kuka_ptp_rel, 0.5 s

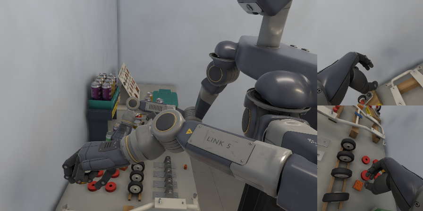R joints 48 28 -48 79 55 -83 -68, 480 -199 915, 0 0 -100, 38 92 0, 12, tips 15 33 125, 24 61 125, 6 60 126, -10 40 66, -22 40 59. L joints 80 99 -93 125 42 -48 70, 493 269 1192, 37 0 -93, -93 0 -37, 41, tips 15 -19 124, 24 -75 126, 7 -75 126, -10 -40 66, -21 -39 60. Torso joints 715. Base. Camera 350 659 1568, -2 -91 -42, -100 -1 6

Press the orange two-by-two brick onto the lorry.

R: PTP_REL {A1 -0.39, A2 0.00, A3 -0.02, A4 -2.43, A5 0.71, A6 0.59, A7 -2.91}
R: GRIP(11.9)
L: GRIP(41.9)
